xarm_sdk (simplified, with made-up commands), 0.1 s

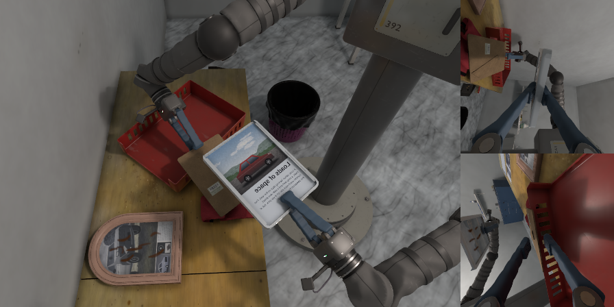R 466 -399 81, 27 86 -44, -7 -44 -90, 30. L 546 -67 230, -28 -95 12, 4 11 99, 2. Camera 889 -7 901, -47 -29 -83, -55 84 1
right.set_servo_cartesian([465.9, -398.6, 80.7, -116.1, -3.3, -16.1])
right.set_gripper_position(209)
left.set_servo_cartesian([545.7, -67.1, 229.5, 83.3, 0.3, -16.6])
left.set_gripper_position(13)

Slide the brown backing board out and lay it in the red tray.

right.set_servo_cartesian([469.6, -384.2, 75.7, -116.1, -3.3, -16.1])
left.set_servo_cartesian([545.6, -67.0, 229.9, 83.1, 0.3, -16.6])
left.set_gripper_position(0)
